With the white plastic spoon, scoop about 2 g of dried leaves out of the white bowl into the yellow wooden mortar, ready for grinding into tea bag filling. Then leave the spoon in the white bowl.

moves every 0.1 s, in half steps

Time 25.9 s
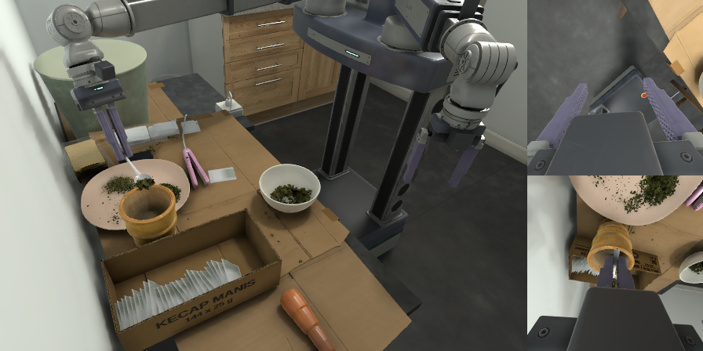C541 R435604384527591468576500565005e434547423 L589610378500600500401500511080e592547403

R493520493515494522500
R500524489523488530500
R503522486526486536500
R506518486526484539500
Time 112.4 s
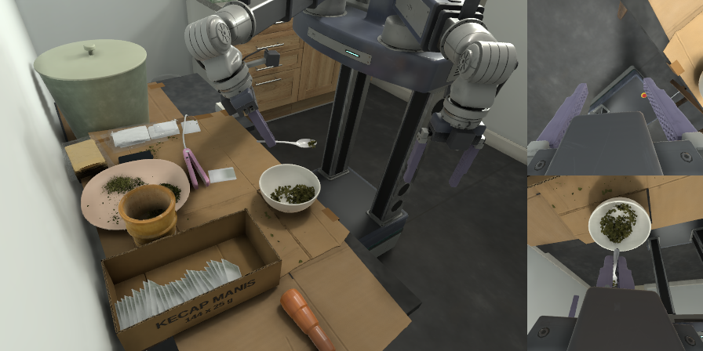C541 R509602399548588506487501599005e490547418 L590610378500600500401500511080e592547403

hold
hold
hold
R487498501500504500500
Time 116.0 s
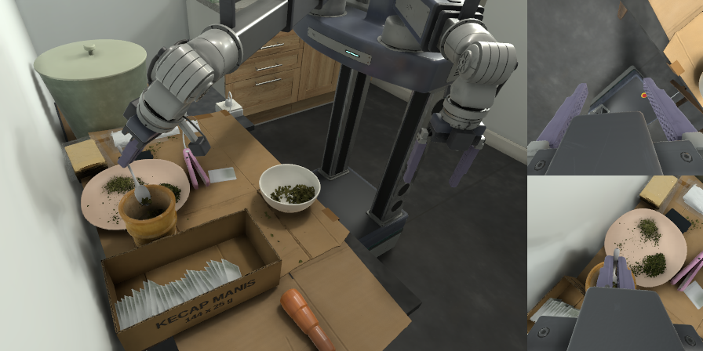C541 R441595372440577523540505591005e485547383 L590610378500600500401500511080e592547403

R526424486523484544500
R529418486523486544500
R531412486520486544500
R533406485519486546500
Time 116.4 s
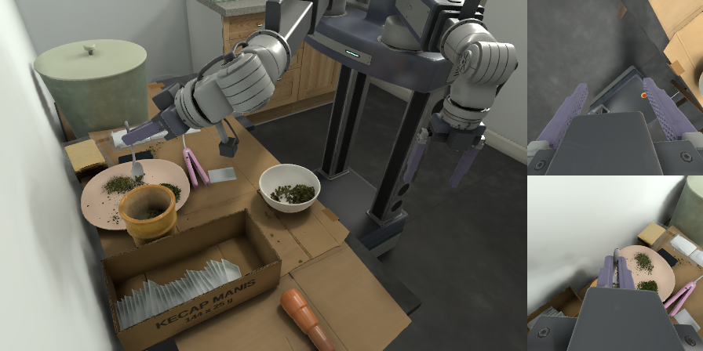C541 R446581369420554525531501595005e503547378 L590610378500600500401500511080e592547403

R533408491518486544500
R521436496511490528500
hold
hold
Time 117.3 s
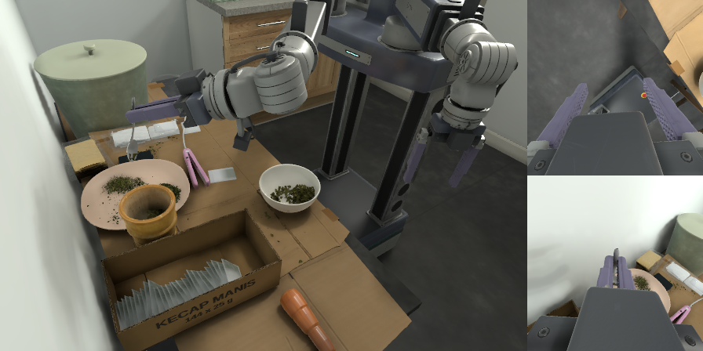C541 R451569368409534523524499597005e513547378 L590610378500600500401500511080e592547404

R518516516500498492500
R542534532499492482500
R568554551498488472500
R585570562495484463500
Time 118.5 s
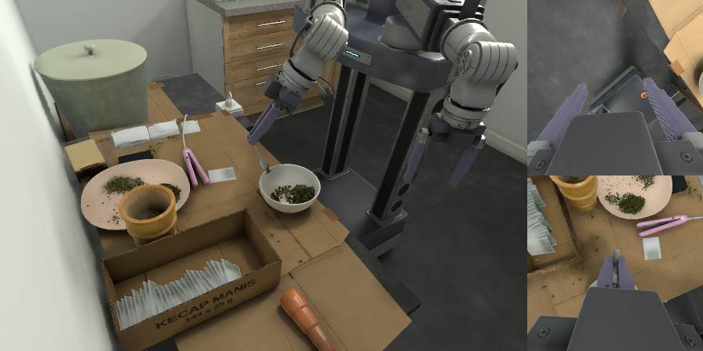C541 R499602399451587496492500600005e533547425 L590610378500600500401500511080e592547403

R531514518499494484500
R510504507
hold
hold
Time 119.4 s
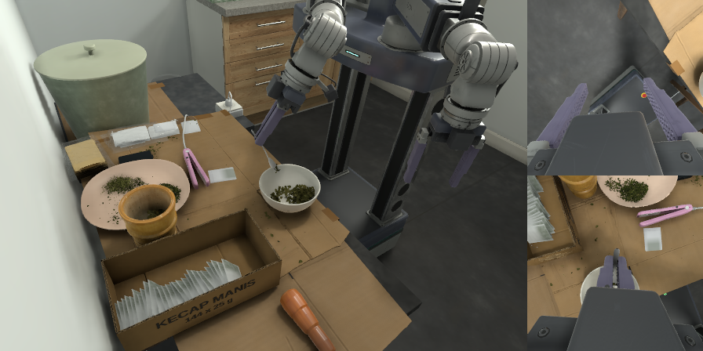C541 R501603401455589495490500600005e534547428 L590610378500600500401500511080e592547403

hold
hold
R499502501 L499502501
R499514501e500516500 L499514501e501516499
R499532501e500532500 L499530501e501532499
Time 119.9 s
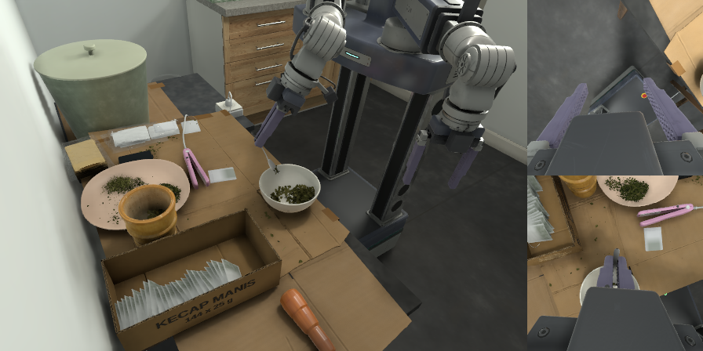C541 R501604401455589495490500600005e534548428 L590611378500600500401500511080e592548403

R499546501e497544500 L499546501e501544499
R499558501e494548500 L500558503e501548499
R499558501e494546500 L500558503e501546499
R499556501e496546499 L499558501e500546497
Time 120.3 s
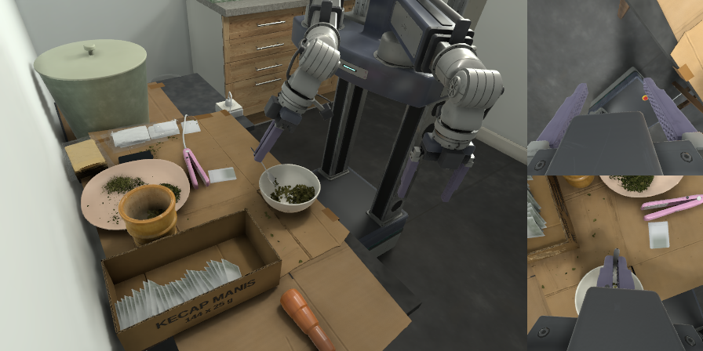C541 R501614401456590496490500600005e533558428 L590621378500600500401500511080e592558404

R500554503e499546501 L499558501e500546497
R500552503e500546500 L499556501e500546497
R499546501e504546501 L499550501e500546497
R499532501e506538500 L500536500e500538497
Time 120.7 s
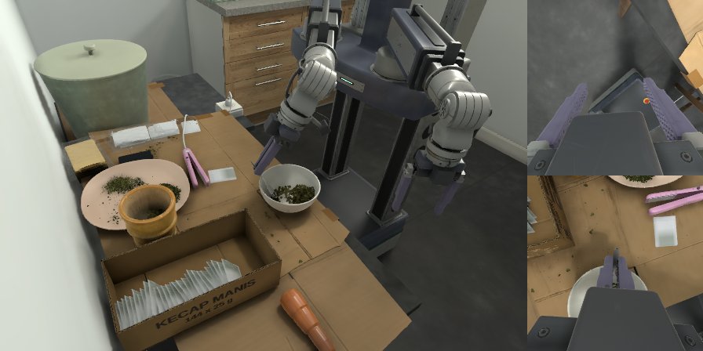C541 R501625401455589495490500600005e533568428 L590632378500600500401500511080e592568404

hold
hold
hold
hold
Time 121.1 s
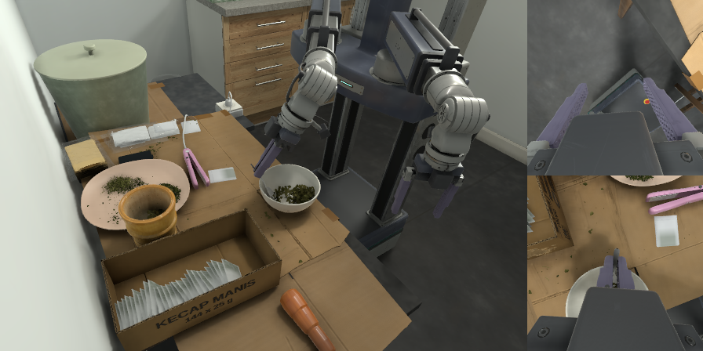C541 R501626401455589495490500600005e534570429 L590633378500600500401500511080e592570403

hold
R500502500500500497500
R501506501500500492500
R501508501502500490500
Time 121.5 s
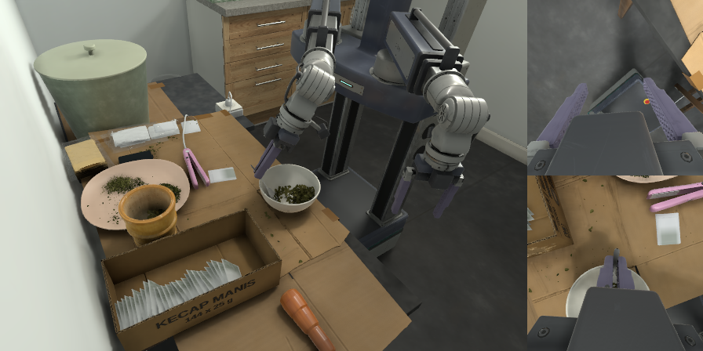C541 R501627401457590495490500600005e533570428 L590633378500600500401500511080e592570403

R501508501502500490500
R501506501500500492500
R504506501500500492500
R504504501500500492500
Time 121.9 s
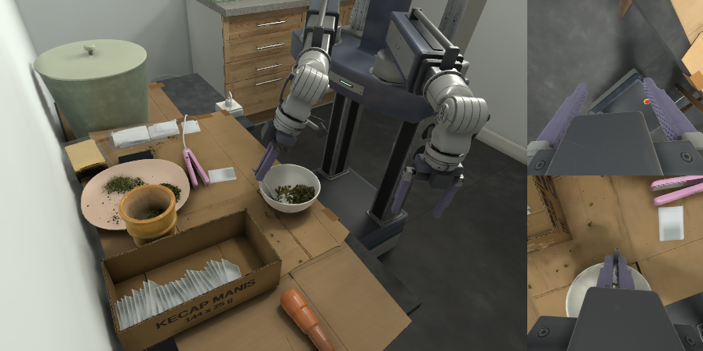C541 R502629401463593496490500600005e530570428 L590633378500600500401500511080e592570403

R504504501500500492500
R506504503500500492500
R506504503
R506502503500500494500
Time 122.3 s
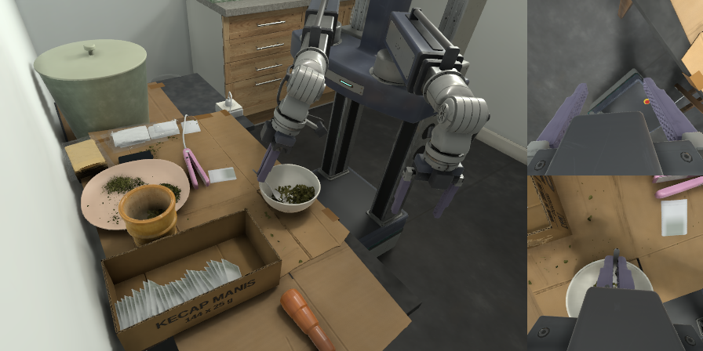C541 R503630401468595496490500600005e529570428 L590633378500600500401500511080e592570403

R506502503500500494500
R506502503500500494500
R504502501500500494500
R504502501500500494500
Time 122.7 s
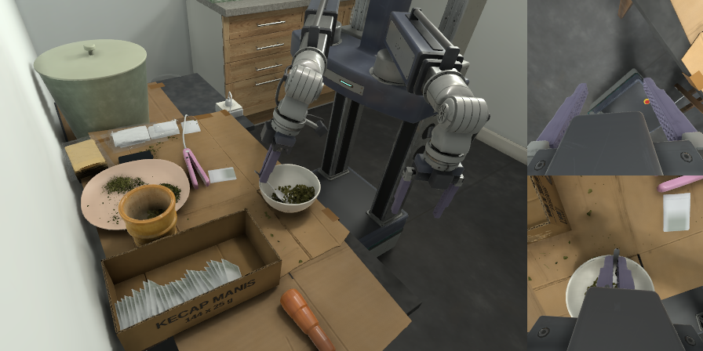C541 R505630401471596497490501600005e528570428 L590633378500600500401500511080e592570403

R507502502500500494500
R507500502501500496500
R507500502501500496500
R507502502500500494500
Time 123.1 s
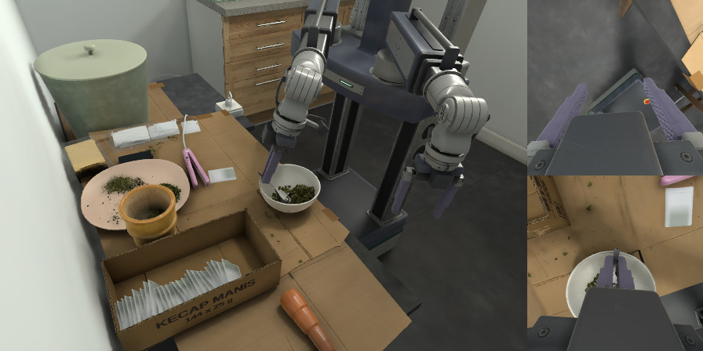C541 R507631401475597497490500600005e528570427 L590633378500600500401500511080e592570403

R506502503500500494500
R506500503500500494500
R506500503
R507500502500500494500
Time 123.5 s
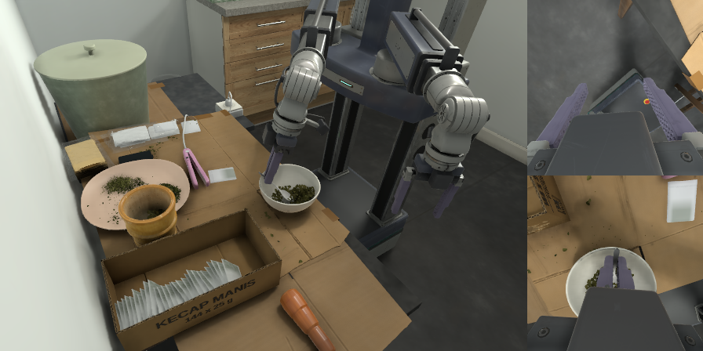C541 R508631401478597497490500600005e527570428 L590633378500600500401500511080e592570403

R507500502500500494500
R507500502500500494500
R506500503500500494500
R506500503502500493500
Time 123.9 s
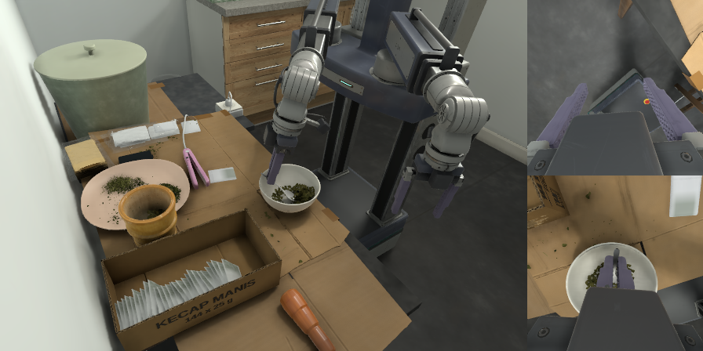C541 R509632401482598498490500600005e526570428 L590633378500600500401500511080e592570403

R504502501500500492500
R503502500500500489500
R501502501502500487500
R500502503502500487500
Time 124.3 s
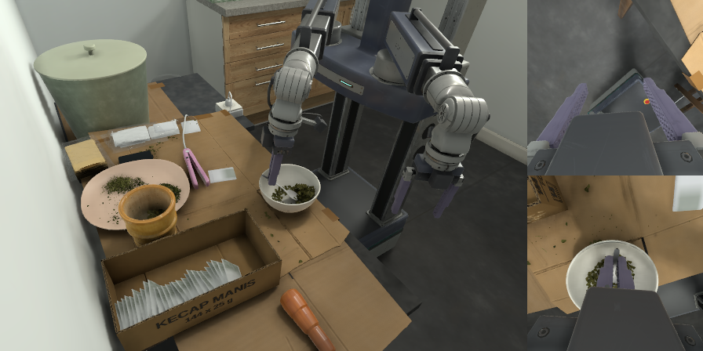C541 R510633401489599499490500600005e523570427 L590633378500600500401500511080e592570403

R500500503502500487500
R501500501500500486500
R503500500500500486500
R501498501502500487500
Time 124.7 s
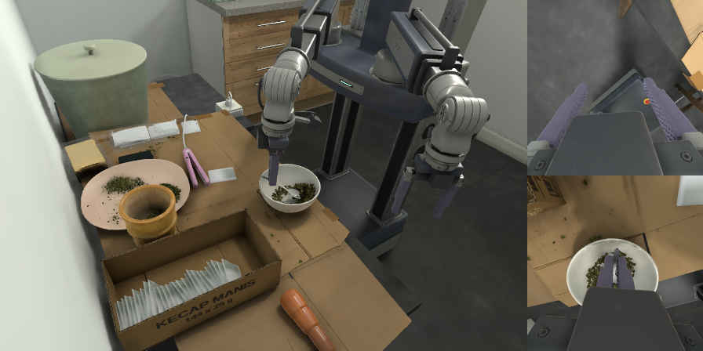C541 R511633401498600499490501600005e519570426 L590633378500600500401500511080e592570403

R503498503500500489500
R503498503500500489500
R504496501502500487500
R503496500502500487500
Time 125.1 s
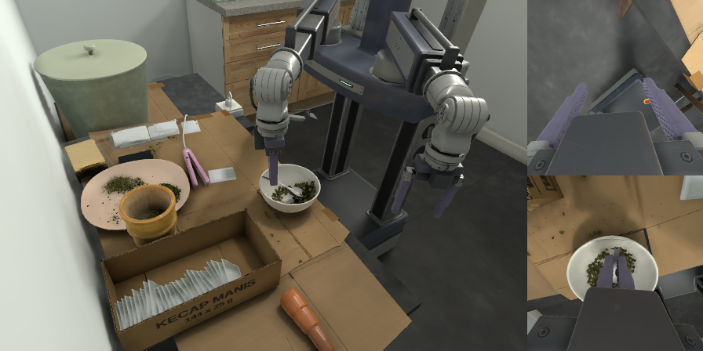C541 R512633401508600500490500600005e515570426 L590633378500600500401500511080e592570403

R501496501500500486500
R500492503502500479500
R496486501502500470500
R492482500503500466500
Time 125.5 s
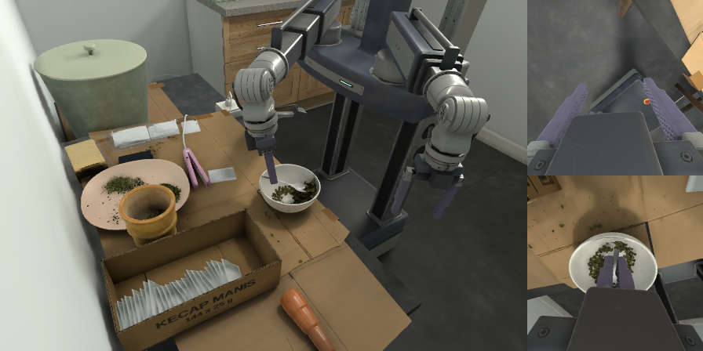C541 R512632402521598501490501600005e507570424 L590633378500600500401500511080e592570403

R489476500505500465500
R487470501504500463500
R487466501502500465500
R490476501502500476500
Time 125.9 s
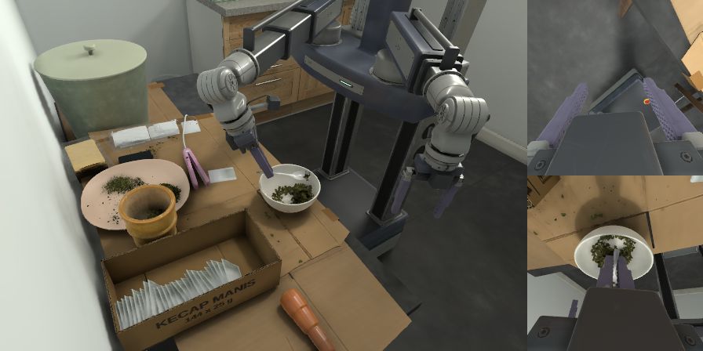C541 R509626401547588504491501600005e492570422 L590633378500600500401500511080e592570403

R496488501
hold
hold
hold
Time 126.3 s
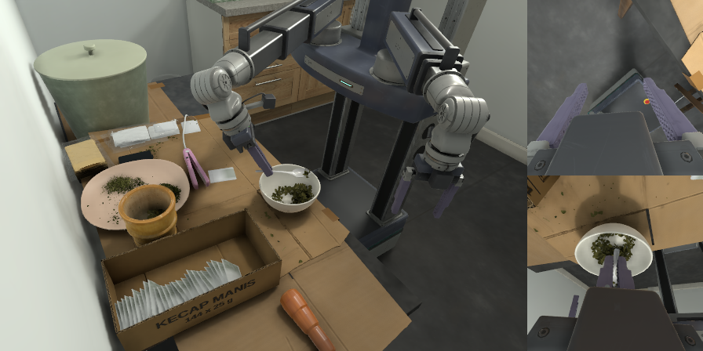C541 R509625401548587504490500600005e489570421 L590633378500600500401500511080e592570403

hold
hold
R501498499
hold
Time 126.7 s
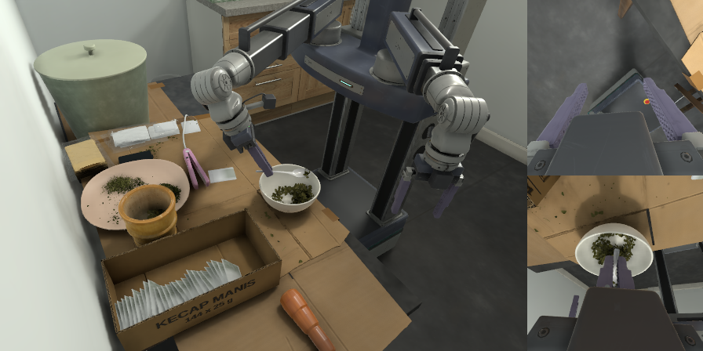C541 R509625401548587504490500600005e490570421 L590633378500600500401500511080e592570403

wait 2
L499496501
R500488503e500490500 L499488501e500490500
R500474503e500476500 L499474501e500476500
R500456503e499462499 L499456501e500462500
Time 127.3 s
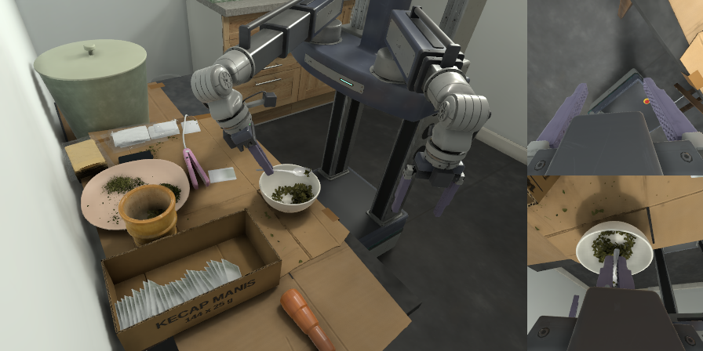C541 R509624401548587504490500600005e490568421 L590632378500600500401500511080e592568403

R500444500e496454499 L500444503e500454500
R500438500e492452497 L500436503e500452500
R499438501e493452498 L499436501e500452500
R499444501e497454500 L499440501e500454497
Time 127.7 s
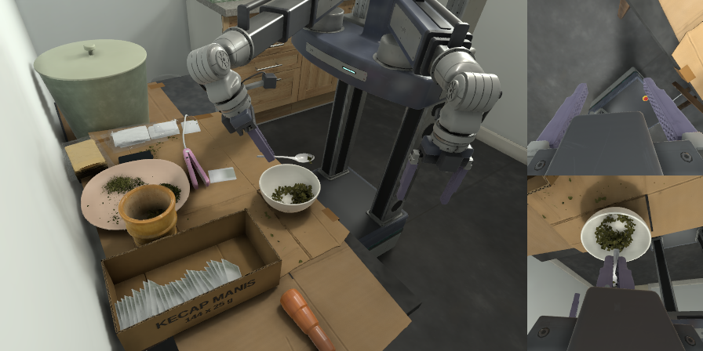C541 R509613401550587504490500600005e489558421 L590621378500600500401500511080e592558404

R499444501e500454500 L499440501e500454497
R500448503e503454500 L500442503e501454499
R500456503e507454502 L499452501e500454497
R499474501e506472500 L499470501e500472497
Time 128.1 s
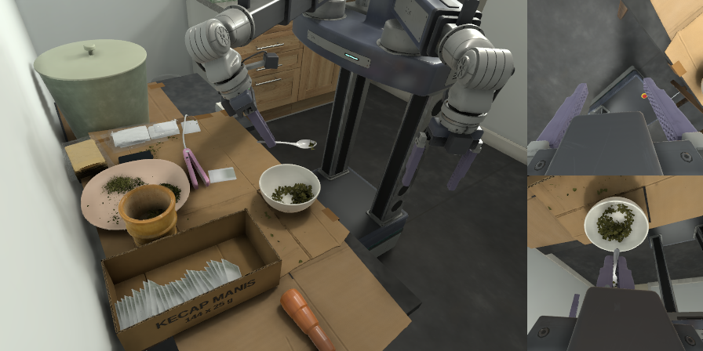C541 R509603401549587504490500600005e490548421 L590611378500600500401500511080e592548404

hold
hold
hold
hold
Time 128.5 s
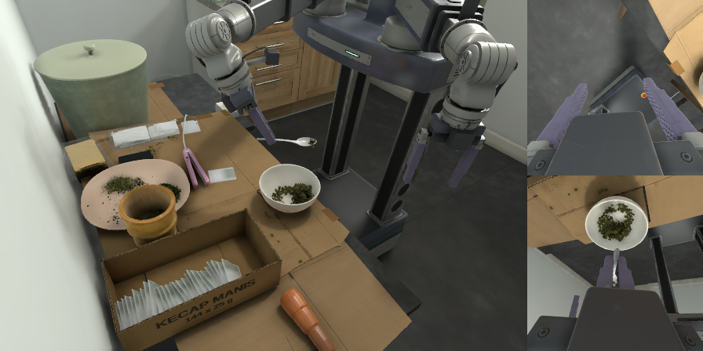C541 R509602401548588504490500600005e490547421 L589610378500600500401500511080e592547403

R489498500500504500500
R473498498500508500500
R449498493500516500500
R427498490500524500500
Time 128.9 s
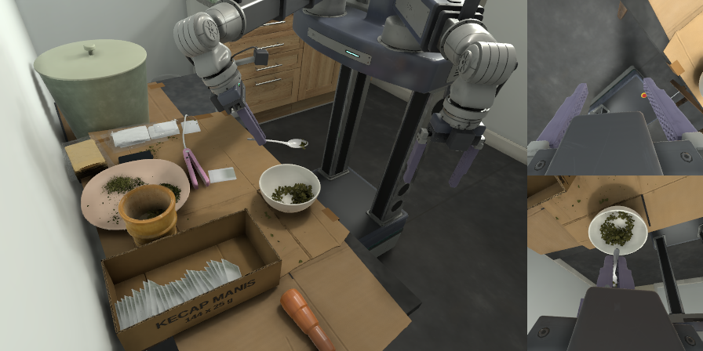C541 R502602400548588501499500600005e485547422 L590610378500600500401500511080e592547403

R408500486501530501500
R398500484500534503500
R394500482500536503500
R394500482500538503500
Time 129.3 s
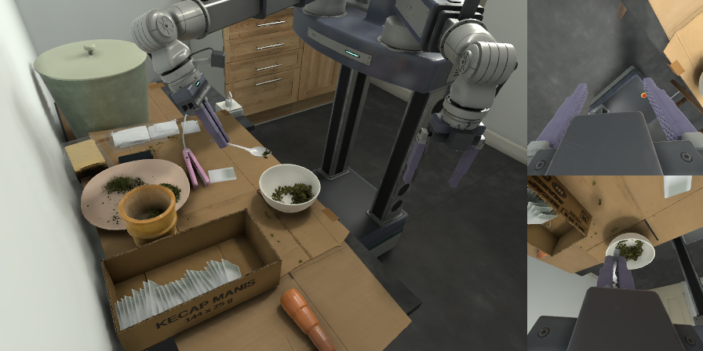C541 R484603397547588491519500598005e469547424 L589610378500600500401500511080e592547403

R399500481500538503500
R400500480500538503500
R403500480500536503500
R406500480501536501500
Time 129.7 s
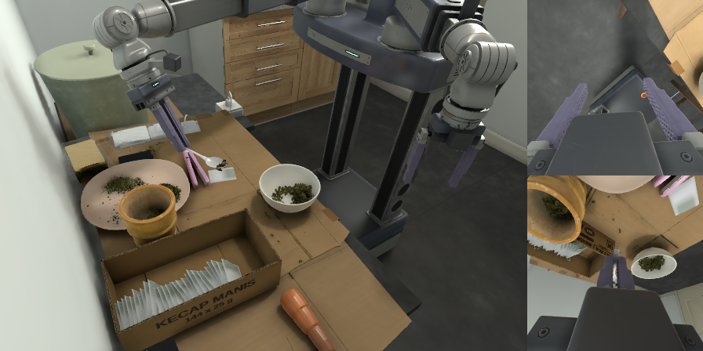C541 R463603392542589479545500589005e453547425 L589610378500600500401500511080e592547403

R407500478501536501500
R408500477500536503500
R408500477500538503500
R416500476500536503500
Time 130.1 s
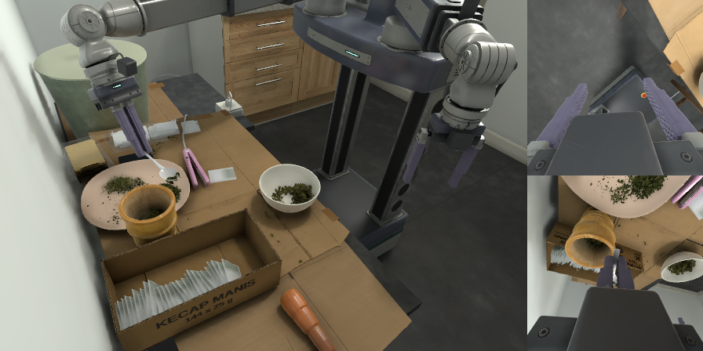C541 R444603387534589470566500575005e440547425 L589610378500600500401500511080e592547403

R435500482500528503500
R458502488501516504500
R482510493508504511500
R495520491517494523500
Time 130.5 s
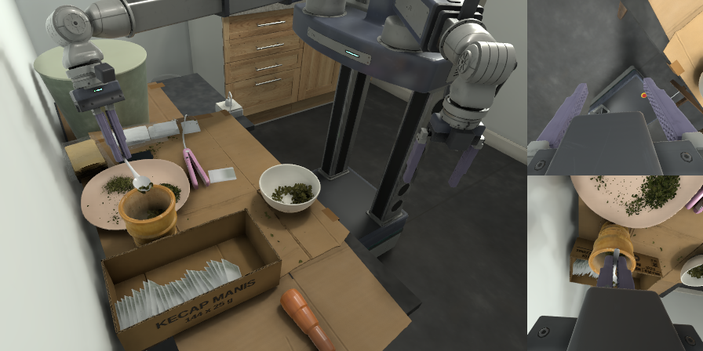C541 R434605384527591468576501565005e435547423 L589610378500600500401500511080e592547403

R502524487523488530500
R503522486526486536500 L501498501
R505516485526484539500
R506508486528482540500
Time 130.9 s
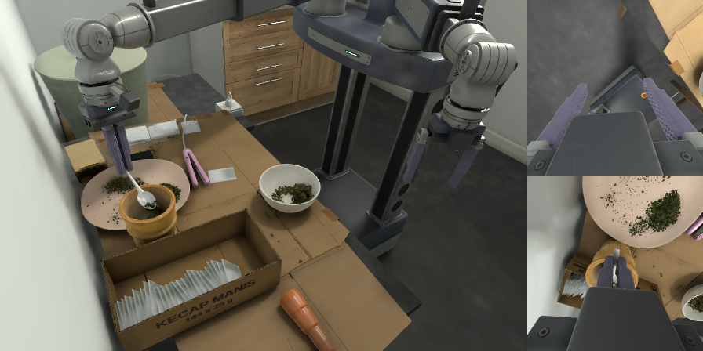C541 R435610380502599489567507574005e446547410 L590610378500600500401500511080e592547404

R506500486529482542500
R506490486529482542500
R507482485528482540500
R509472486529484539500
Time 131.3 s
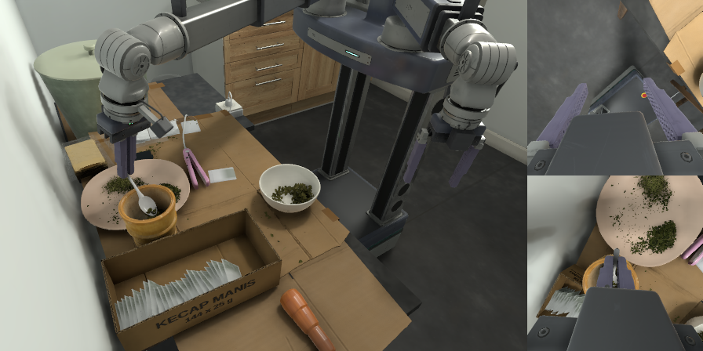C541 R437608377474596507554508584005e463547396 L590610378500600500401500511080e592547404

R510464485530486540500
R513454485529486542500
R517446483526486542500
R520438483525484543500
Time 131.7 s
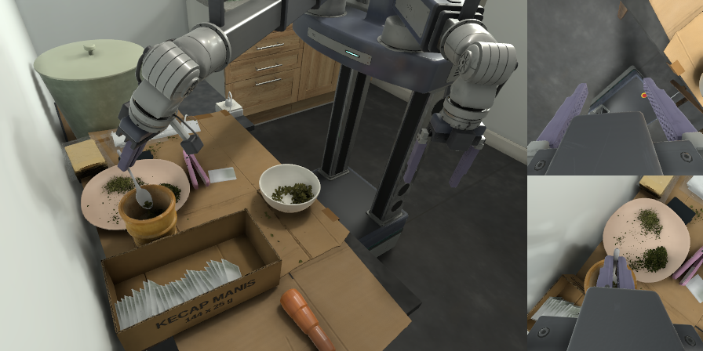C541 R440599373446582521543505590005e480547385 L590610378500600500401500511080e592547404

R523430483525484543500
R526424486523486544500
R529418486522486543500
R530412485520486544500
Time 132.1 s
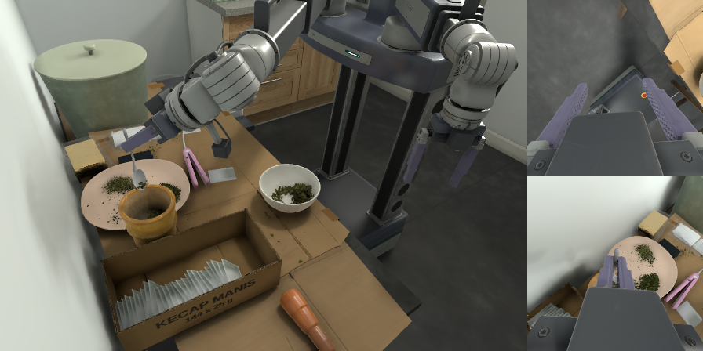C541 R445584370422558525532502595005e499547379 L590610378500600500401500511080e592547404

R533406485519484546500
R531408489518486544500
R521436496511490528500
hold
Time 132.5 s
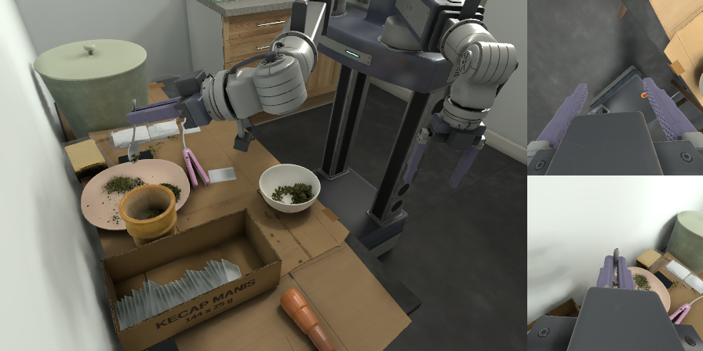C541 R451569368409534523524499597005e513547378 L590610378500600500401500511080e592547404

R499492501
hold
hold
hold
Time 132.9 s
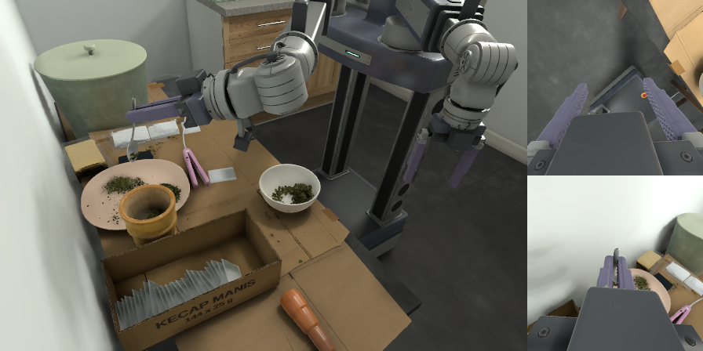C541 R451569368409534523524499597005e514547378 L590610378500600500401500511080e592547404

hold
R518512519496506493500
R540528536492510486500
R567544558488516479500
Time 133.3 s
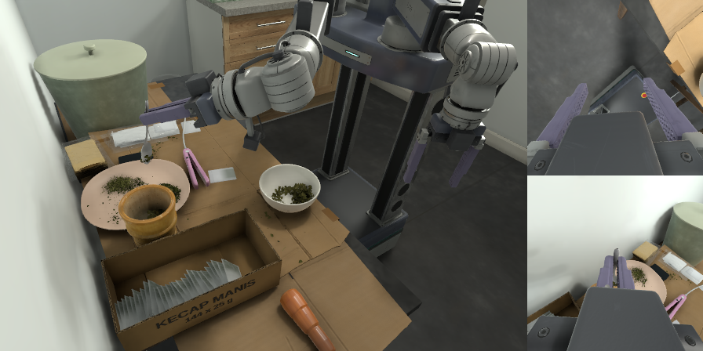C541 R456573372412540525528501596005e516547380 L590610378500600500401500511080e592547404

R583558572485522473500
R593564582484524469500
R596564582482524467500
R599562585482524467500
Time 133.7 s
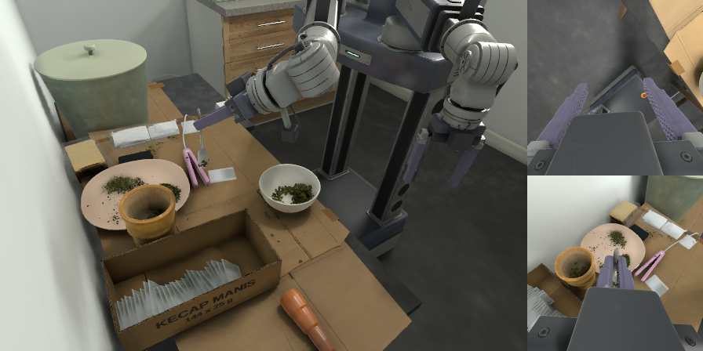C541 R473584386425558532542505591005e524547392 L590610378500600500401500511080e592547404

R597558584482526467500
R599556585482526467500
R599552585481524469500
R603548587481524469500
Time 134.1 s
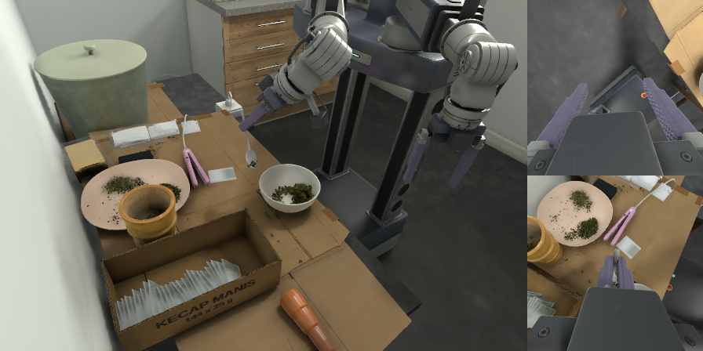C541 R496597406449579534560505580005e531547407 L590610378500600500401500511080e592547404

R599542583484524469500
R582532568486520474500
R560522551489514480500
R533510529495508489500
